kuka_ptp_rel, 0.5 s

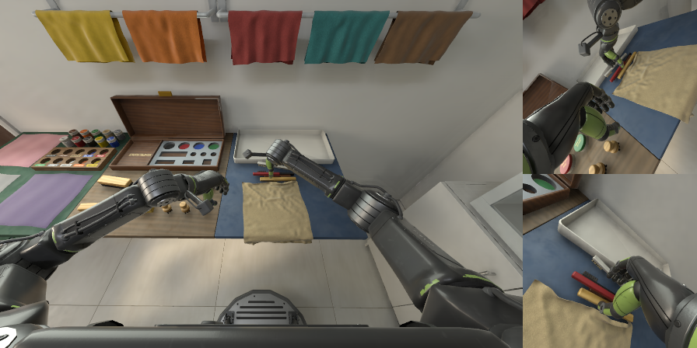R joints 56 12 -63 72 24 -71 54, 614 -38 847, 0 1 -100, 100 -1 0, 52, tips 15 14 124, 21 80 125, 4 81 126, -13 80 122, -28 83 109. L joints 37 52 -49 130 41 -68 34, 422 140 923, 9 -5 -99, -85 51 -11, 30, tips 15 -24 124, 21 -69 125, 4 -69 126, -13 -70 121, -28 -72 109. Torso joints 438. Base. Head 0 49. Camera 102 1 1405, 66 0 -75, 0 -100 0

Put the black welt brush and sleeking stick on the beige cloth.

R: PTP_REL {A1 -0.49, A2 0.75, A3 0.06, A4 1.04, A5 -0.12, A6 -0.11, A7 0.14}
R: GRIP(51.8)
L: GRIP(30.4)
